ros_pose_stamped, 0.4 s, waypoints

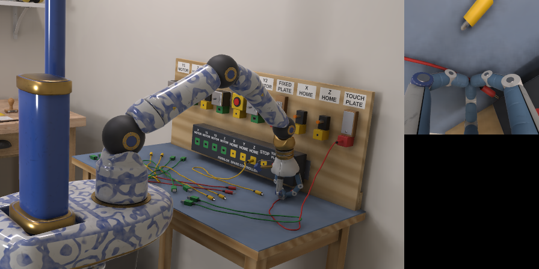R 666 -85 3, 21 0 -98, 94 27 20, 2, tips 0 -14 130, 6 3 135, -6 2 134. Base. Camera -678 -1105 582, 66 72 -23, 75 -66 7
pose: {position: {x: 0.6663, y: -0.0849, z: 0.0031}, orientation: {x: 0.602, y: 0.792, z: 0.064, w: 0.083}}
gripper: {position: 0.0024}
thumb: {thumb_x: 0.0000, thumb_y: -0.0139, thumb_z: 0.1303}
index: {index_x: 0.0064, index_y: 0.0031, index_z: 0.1348}
middle: {middle_x: -0.0062, middle_y: 0.0023, middle_z: 0.1343}
base: {forward: 0.0000, left: 0.0000, turn_left: 0.000}

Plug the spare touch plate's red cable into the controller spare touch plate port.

pose: {position: {x: 0.6661, y: -0.0837, z: -0.0010}, orientation: {x: 0.598, y: 0.794, z: 0.066, w: 0.084}}
gripper: {position: 0.0000}
thumb: {thumb_x: 0.0000, thumb_y: -0.0086, thumb_z: 0.1285}
index: {index_x: -0.0060, index_y: -0.0033, index_z: 0.1241}
middle: {middle_x: 0.0061, middle_y: -0.0038, middle_z: 0.1239}
base: {forward: 0.0002, left: -0.0003, turn_left: 0.000}
